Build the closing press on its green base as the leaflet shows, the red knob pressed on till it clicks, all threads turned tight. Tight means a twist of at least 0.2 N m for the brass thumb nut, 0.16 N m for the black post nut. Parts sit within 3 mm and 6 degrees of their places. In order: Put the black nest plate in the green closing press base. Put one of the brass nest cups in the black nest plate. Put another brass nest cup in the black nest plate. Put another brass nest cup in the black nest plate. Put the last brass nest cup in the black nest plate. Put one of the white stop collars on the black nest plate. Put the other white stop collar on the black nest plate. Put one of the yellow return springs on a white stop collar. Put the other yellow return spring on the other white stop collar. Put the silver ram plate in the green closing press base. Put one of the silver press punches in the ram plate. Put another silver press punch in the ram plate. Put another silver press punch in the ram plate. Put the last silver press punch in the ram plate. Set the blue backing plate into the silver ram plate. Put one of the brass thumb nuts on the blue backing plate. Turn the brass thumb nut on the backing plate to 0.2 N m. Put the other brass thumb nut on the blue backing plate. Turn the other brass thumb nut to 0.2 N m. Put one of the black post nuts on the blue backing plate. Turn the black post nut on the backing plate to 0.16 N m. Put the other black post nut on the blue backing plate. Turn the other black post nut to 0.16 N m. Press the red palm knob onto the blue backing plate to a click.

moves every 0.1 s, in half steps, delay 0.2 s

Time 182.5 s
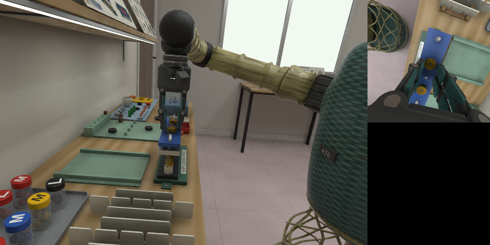C518 R495547392501600501400501501030e519501508

R505500466498502502507
R516500486
R518500517
R510498540e521510536
R508500550e526514544
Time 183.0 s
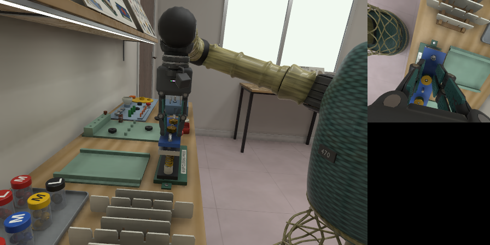C518 R496547386499600500400499501029e517499505

R505502549e524510538
R493500535e513504518
R480500509e500500500
R483500481e485498477
R490500460e476496462
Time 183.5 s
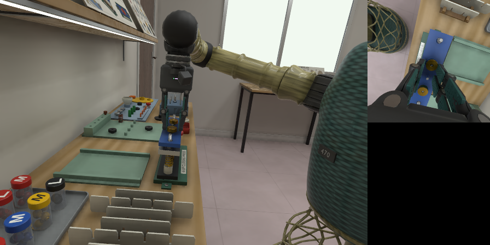C518 R495547396499600499400499501028e521502512

R490500448e472490455
R492500448e474492458
R506500462e486496476
R517502482e499496496
R518500515e511504520
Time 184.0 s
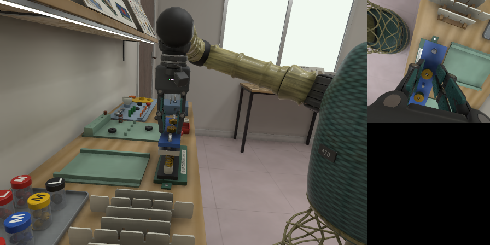C518 R495547386501600501400501501029e516500503

R510498540
R508500552
R508500552
R501502535
R494502511503498496500e500508502
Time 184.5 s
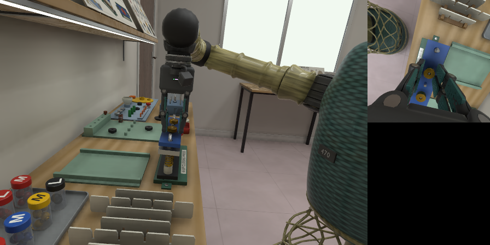C518 R496546393499600499400499501029e521501512

R495500481502490498503e483506477
R496500463502476498500e475502466
R498500471502450500500e480506473
R501500492502434500500e491514493
R502500502500454500500e498508500
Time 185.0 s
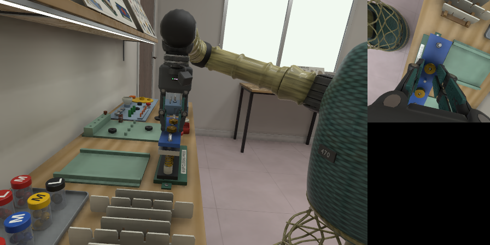C518 R495547390500600500401500487031e518502508

R500500500500484500483
hold
hold
hold
hold
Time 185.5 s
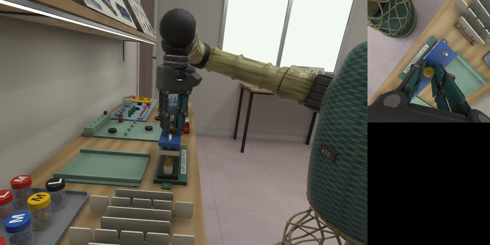C518 R495547390500600500408500461022e517503507

hold
R500500500500514500500
R500500500500528500500
R500500500500536500500e502494500
R500500500500538500500
R500500500500536500500
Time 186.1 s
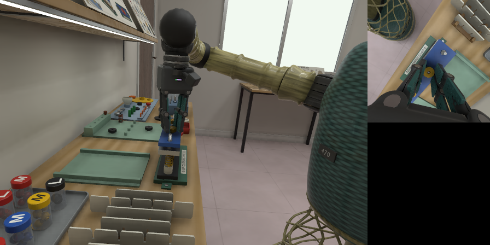C518 R495547390500600500404500473022e518502508

R500500500500534500500e502494500
R500500500500522500500
hold
hold
R500500500500504500510
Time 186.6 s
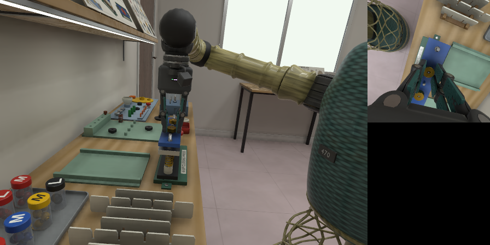C518 R495547390500600500400500497022e518501508

hold
hold
R500498498
R500496498
R500486500
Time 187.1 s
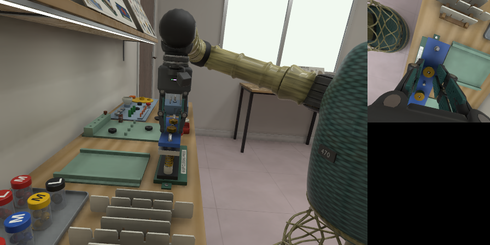C518 R495547390500600500400500498032e518501508

R499474506
R490466525e513494518
R478466549500502500505e525500536
R465478580500502498500e538508554
R458494601e548518568
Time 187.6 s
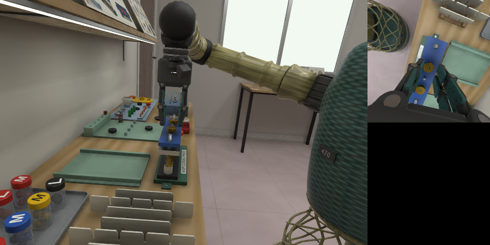C518 R493541394500600500400500499033e522499512

R455508610500502500500e554524571
R456520613e556528569
R461530611e557530565
R463538612502502502500e559534564
R469546611501502504500e560532558
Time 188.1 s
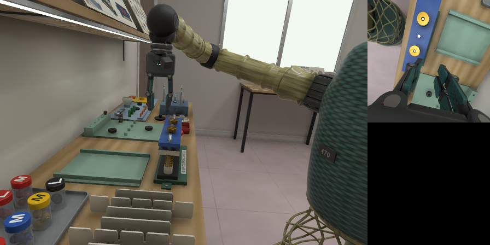C518 R482542423501600499400501500037e536506531

R471552607501502504500e559536554
R472556601e552536544
R474558589
R482556566502502498500
R488546541
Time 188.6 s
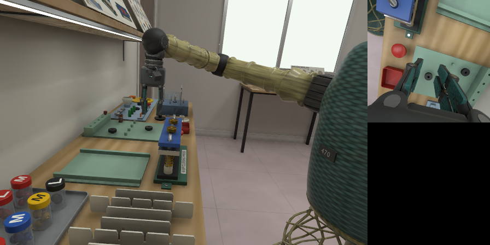C518 R473556453499600499400499502037e552515545

R491530517
R497516506
hold
hold
hold
